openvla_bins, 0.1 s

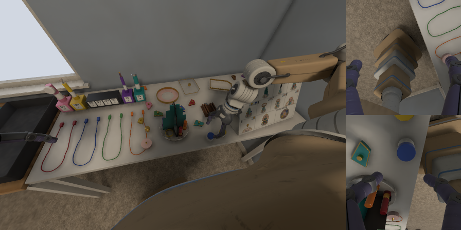R 195 70 588, -23 64 73, 22 77 -60, 63, tips 0 -40 146, 0 40 147. L -340 122 268, 0 62 79, 20 -77 61, 126, tips 0 75 146, 0 -74 147. Base. Head -29 52. Camera 608, 0 -62 -79

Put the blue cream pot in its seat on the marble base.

131 132 133 128 128 126 129 128 128 128 128 128 128 128 128 128 128 128 128 255 128 128 128 128 128 128 128 128 128 128 128
